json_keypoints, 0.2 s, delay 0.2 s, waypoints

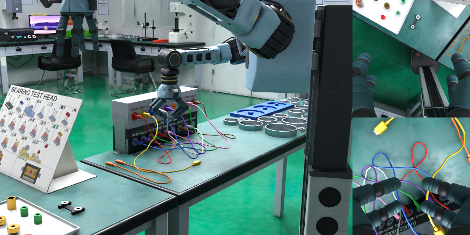R 407 -269 149, 1 0 -100, 88 48 1, 24, tips 19 -20 109, 19 20 109, -19 21 109, -19 -21 109. L 522 227 442, 0 0 -100, 0 -100 0, 112, tips 19 66 131, 19 -66 131, -19 -66 131, -19 66 131. Base. Camera 69 1250 538, 19 -95 -24, -98 -20 0
{"right": {"points": [406.1, -269.2, 268.6, 387.5, -280.1, 148.5, 426.6, -258.8, 148.7], "thumb": [18.6, -20.2, 109.2], "index": [18.6, 20.5, 109.2], "middle": [-18.6, 20.7, 109.2], "ring": [-18.6, -20.7, 109.0]}, "left": {"points": [522.4, 226.9, 562.3, 522.0, 161.0, 442.3, 521.9, 292.7, 442.3], "thumb": [18.6, 66.1, 131.0], "index": [18.6, -66.1, 131.0], "middle": [-18.6, -66.1, 131.0], "ring": [-18.6, 66.1, 131.0]}, "base": [0.0, 0.0, 0.000]}

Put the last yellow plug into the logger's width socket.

{"right": {"points": [337.1, -222.6, 218.6, 314.1, -219.3, 98.8, 358.3, -226.2, 98.5], "thumb": [18.6, -19.8, 109.8], "index": [18.6, 21.1, 108.9], "middle": [-18.6, 20.2, 109.9], "ring": [-18.6, -20.8, 108.9]}, "left": {"points": [521.7, 226.2, 561.6, 521.4, 160.3, 441.6, 521.2, 292.0, 441.5]}, "base": [-0.3, -0.4, -0.001]}
